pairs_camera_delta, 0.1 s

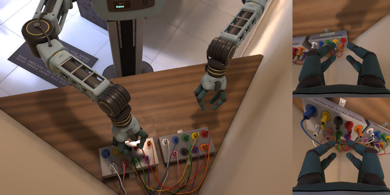R -47 162 718, 17 70 69, 83 -49 29, 26, tips 19 -21 131, 19 21 131, -19 21 131, -19 -21 131. L 235 25 811, -3 80 60, 100 -1 6, 25, tips 19 21 131, 19 -20 131, -19 -21 131, -19 21 131. Base. Camera 906, 5 -42 -91

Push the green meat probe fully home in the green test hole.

R: position x=-3 y=+24 z=+6 rotation rx=+5.1 ry=-4.6 rz=-3.6 grip=-1 thumb thumb_x=+0 thumb_y=+0 thumb_z=+0 index index_x=+0 index_y=+0 index_z=+0 middle middle_x=+0 middle_y=+0 middle_z=+0 ring ring_x=+0 ring_y=+0 ring_z=+0 | L: position x=-2 y=-25 z=-3 rotation rx=+0.0 ry=+1.8 rz=+3.3 grip=+1 thumb thumb_x=+0 thumb_y=-1 thumb_z=+0 index index_x=+0 index_y=+0 index_z=+0 middle middle_x=+0 middle_y=+0 middle_z=+0 ring ring_x=+0 ring_y=+0 ring_z=+0 | base forward=+0 left=+0 turn_left=+0.0
